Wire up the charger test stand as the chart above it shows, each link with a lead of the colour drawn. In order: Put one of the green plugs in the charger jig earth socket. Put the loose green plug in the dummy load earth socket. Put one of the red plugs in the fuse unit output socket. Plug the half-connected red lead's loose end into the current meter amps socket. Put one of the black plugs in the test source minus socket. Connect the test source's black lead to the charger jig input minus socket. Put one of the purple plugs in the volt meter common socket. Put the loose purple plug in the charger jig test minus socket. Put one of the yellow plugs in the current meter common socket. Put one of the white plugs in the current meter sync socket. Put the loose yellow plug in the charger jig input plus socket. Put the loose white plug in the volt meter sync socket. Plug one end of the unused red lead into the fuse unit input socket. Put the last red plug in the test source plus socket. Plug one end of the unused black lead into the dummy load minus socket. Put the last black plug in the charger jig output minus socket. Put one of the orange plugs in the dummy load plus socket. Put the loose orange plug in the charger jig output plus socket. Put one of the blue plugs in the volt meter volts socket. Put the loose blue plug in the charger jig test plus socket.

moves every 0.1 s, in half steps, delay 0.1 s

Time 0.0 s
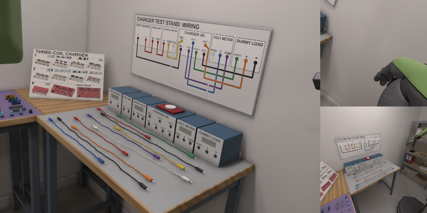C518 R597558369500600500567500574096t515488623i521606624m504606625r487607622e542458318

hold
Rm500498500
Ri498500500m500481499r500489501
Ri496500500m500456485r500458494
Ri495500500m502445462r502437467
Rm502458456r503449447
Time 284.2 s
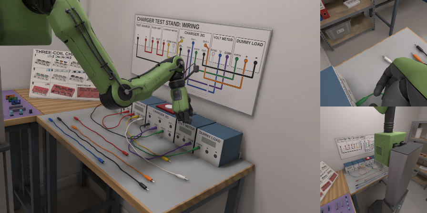C518 R542593509549581533486544411007t517531606i518563608m506543574r490540566e473563465

hold
hold
hold
hold
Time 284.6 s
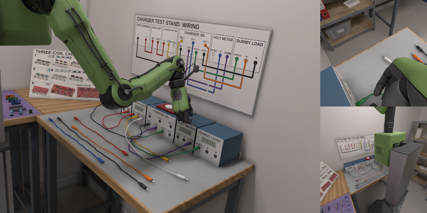C518 R542593509549581533486544411007t517531606i518563608m506543574r490540566e473563465

R500528490496510509500 B500500500
R498556481490522520500
R497574477486532528500
R494574478483534531500
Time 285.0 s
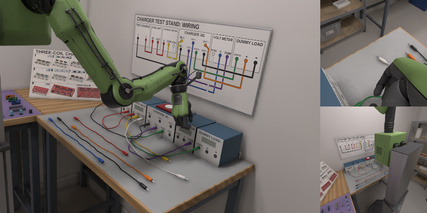C518 R541603505543588522470536412007t517531606i518563608m506543574r490540566e475562470

R490564481483534531500
R484550489483534531500
R476538497483532531500
R466528505483528531500
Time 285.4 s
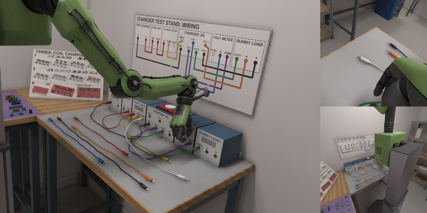C518 R538614502525597502443516419007t517531606i518563608m506543574r490540566e480555483

R454518517485524532500
R439512526485520532500
R420512541485512532500
R404516550488506530500
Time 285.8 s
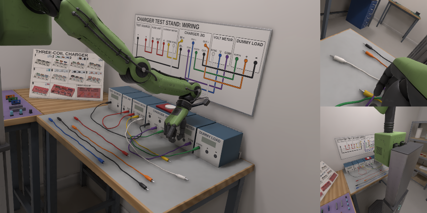C518 R525618507502599490432494427007t517531606i518563608m506543574r490540566e483545496

R404522550491500525500
R413528543494494519500
R430530532499492514500
R448526522500494508500
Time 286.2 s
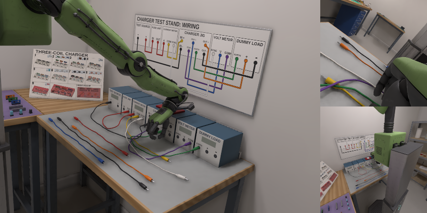C518 R506623515488598485435481426007t517531606i518563608m506543574r490540566e478544506

R473514513501496504500
hold
hold
R500500500
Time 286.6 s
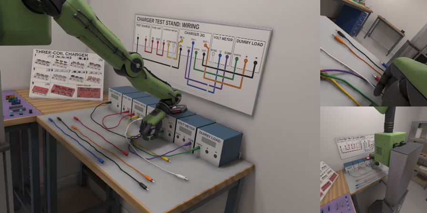C518 R503625517487598485437480425007t517531606i518563608m506543574r490540566e477545507

hold
hold
R500506500502498498500
R500516500505496495500
R500524500508496493500
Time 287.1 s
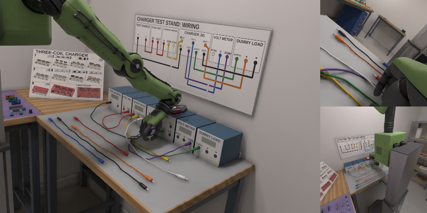C518 R503627517488598487438482424007t517531606i518563608m506543574r490540566e475548505

R500526500508496491500
R500524500510494492500
R498522500510494490500
R498518498510494490500
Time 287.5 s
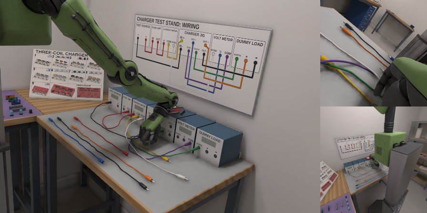C518 R503632517494600493440491421007t517531606i518563608m506543574r490540566e471554501

R498514498508496491500
R498510498508496493500
R498508500505498495500
R498506500505498497500
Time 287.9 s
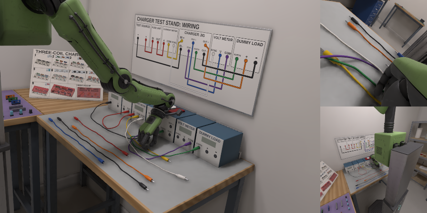C518 R503634517500600498442498419007t517531606i518563608m506543574r490540566e467560496

R500504500503498496500
R509502494503498496500
R519502488501500496500
R522502482499502496500
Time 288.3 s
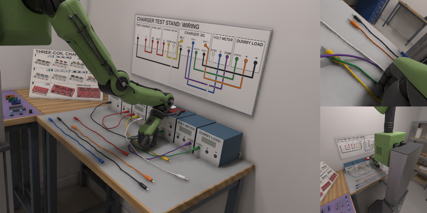C518 R504635516502600499442501418007t517531606i518563608m506543574r490540566e467560494

R519502479497504495500
R515502475i500499500
R514502472496502499500
R516500471496502499500
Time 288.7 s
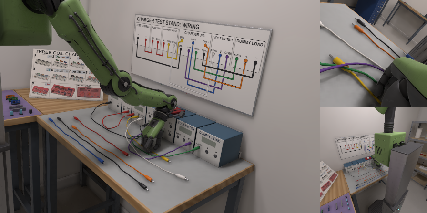C518 R508635511504600497441500419007t517531606i518562608m506543574r490540566e469560492

R519500469495504497500
R519500467495504497500
R517500469495504497500
R510500480
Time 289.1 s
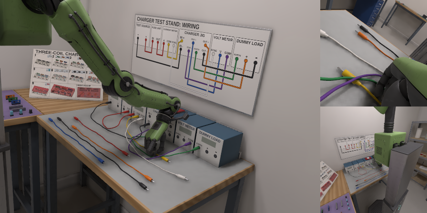C518 R512635505506600494439499421007t517531606i518562608m506543574r490540566e471560489

hold
hold
R500500500
hold
R502500498500502500500
